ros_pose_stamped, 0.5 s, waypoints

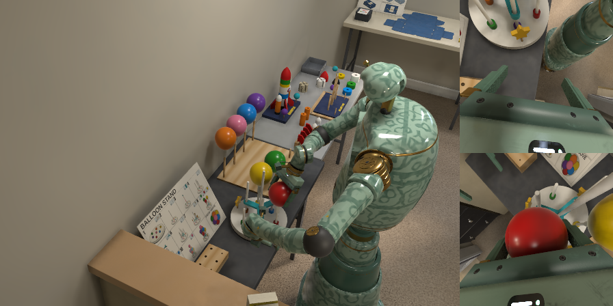R 357 102 201, 30 34 -89, 78 -63 3, 96. L 362 304 142, -9 -48 -87, -98 18 0, 110. Base. Camera 161 1460 1497, 23 -75 -62, -95 -32 4
right_pose: {position: {x: 0.3568, y: 0.1020, z: 0.2012}, orientation: {x: -0.875, y: -0.423, z: -0.217, w: 0.089}}
right_gripper: {position: 0.0959}
left_pose: {position: {x: 0.3620, y: 0.3043, z: 0.1424}, orientation: {x: 0.618, y: -0.744, z: 0.161, w: 0.197}}
left_gripper: {position: 0.1099}
base: {forward: 0.0000, left: 0.0000, turn_left: 0.000}

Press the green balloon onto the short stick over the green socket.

right_pose: {position: {x: 0.3573, y: 0.1020, z: 0.1999}, orientation: {x: -0.876, y: -0.424, z: -0.212, w: 0.087}}
right_gripper: {position: 0.1099}
left_pose: {position: {x: 0.3631, y: 0.3044, z: 0.1423}, orientation: {x: 0.618, y: -0.744, z: 0.161, w: 0.197}}
base: {forward: -0.0001, left: 0.0001, turn_left: 0.000}
